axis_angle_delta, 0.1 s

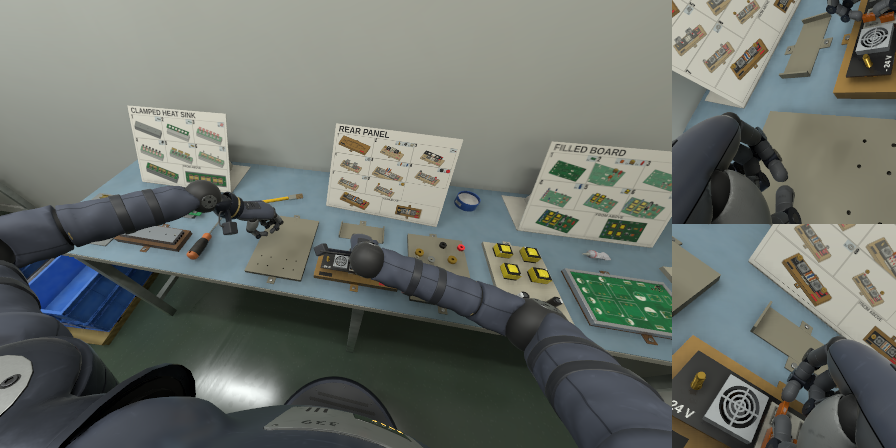R 495 35 845, 6 9 -99, 100 3 6, 5, tips 17 32 106, 18 61 108, 7 44 65, -10 42 57, -22 41 52. L 501 296 894, 0 0 -100, -72 70 0, 0, tips 18 -37 106, 18 -57 108, 7 -43 74, -10 -40 66, -21 -39 59. Base. Camera 126 15 1427, 64 13 -76, 19 -98 0

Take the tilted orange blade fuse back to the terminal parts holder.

right position: 0.0 0.0 -0.2; rotation: -0.02 1.00 0.00 4.1; gripper: 0.0; thumb: 0.0 0.2 -0.2; index: 0.1 -0.5 -0.2; middle: 0.0 0.0 0.0; ring: 0.0 -0.1 0.0; little: 0.0 0.0 0.0
left position: 0.0 0.0 0.0; rotation: 0.23 0.38 0.89 0.1; thumb: 0.0 0.0 0.0; index: 0.0 0.0 0.0; middle: 0.0 0.0 0.0; ring: 0.0 0.0 0.0; little: 0.0 0.0 0.0
base: 0.0 0.0 0.0
